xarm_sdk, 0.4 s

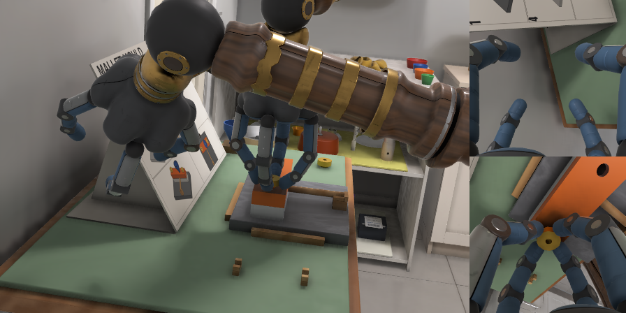R 586 56 101, -1 1 -100, -99 -12 1, 25, tips 0 -21 179, 23 0 178, 0 23 179, -21 1 179. L 731 285 191, 59 -47 -65, -76 -60 -25, 99, tips 0 59 179, 59 0 179, 0 -59 179, -59 0 179. Camera 249 994 470, 38 -87 -32, -90 -42 8
right.set_servo_cartesian([585.7, 55.6, 100.9, 179.7, 0.3, -83.0])
right.set_gripper_position(109)
right.move_thumb(0.0, -21.3, 178.5)
right.move_index(23.2, -0.5, 178.2)
right.move_middle(0.3, 23.3, 178.9)
right.move_ring(-21.5, 0.6, 179.1)
left.set_servo_cartesian([730.7, 285.1, 190.9, -158.8, -45.7, -67.2])
left.set_gripper_position(429)
left.move_thumb(0.0, 59.0, 179.0)
left.move_index(58.8, 0.4, 178.9)
left.move_middle(0.0, -59.1, 178.7)
left.move_ring(-58.9, 0.4, 178.6)

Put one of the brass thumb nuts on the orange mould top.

right.set_servo_cartesian([586.1, 54.1, 99.0, 179.7, -0.2, -131.3])
right.set_gripper_position(41)
right.move_thumb(-1.0, -12.2, 173.5)
right.move_index(11.3, -1.6, 172.1)
right.move_middle(-0.8, 9.3, 172.0)
right.move_ring(-6.2, 1.6, 171.0)
left.set_servo_cartesian([730.8, 285.1, 190.9, -158.8, -45.6, -67.3])
left.move_thumb(0.0, 58.9, 179.0)
left.move_index(59.0, 0.3, 178.9)
left.move_middle(0.5, -59.6, 178.6)
left.move_ring(-59.2, 0.2, 178.5)
